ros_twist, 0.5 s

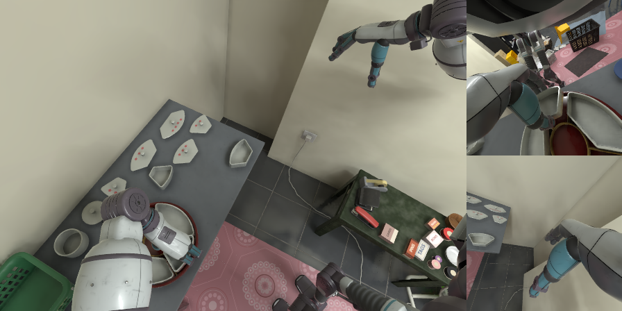R 597 -327 408, 0 0 -100, 100 0 0, 119, tips 21 -14 152, 30 130 154, 6 130 155. L 555 373 93, -1 -1 -100, 89 47 -1, 71, tips 21 -12 153, 34 -104 155, 9 -104 155. Base. Camera 396 352 898, 34 -35 -87, -64 -77 7

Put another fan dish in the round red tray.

right_twist: {linear: {x: 0.000, y: 0.000, z: 0.000}, angular: {x: 0.00, y: 0.00, z: 0.00}}
right_gripper: {position: 0.119}
right_thumb: {thumb_x: 0.000, thumb_y: 0.000, thumb_z: 0.000}
right_index: {index_x: 0.000, index_y: 0.000, index_z: 0.000}
right_middle: {middle_x: 0.000, middle_y: 0.000, middle_z: 0.000}
left_twist: {linear: {x: 0.001, y: -0.001, z: -0.019}, angular: {x: 0.00, y: 0.00, z: -0.01}}
left_gripper: {position: 0.056}
left_thumb: {thumb_x: 0.000, thumb_y: 0.000, thumb_z: 0.000}
left_index: {index_x: 0.000, index_y: 0.000, index_z: 0.000}
left_middle: {middle_x: 0.000, middle_y: 0.000, middle_z: 0.000}
cmd_vel: {linear: {x: 0.000, y: 0.000}, angular: {z: 0.000}}
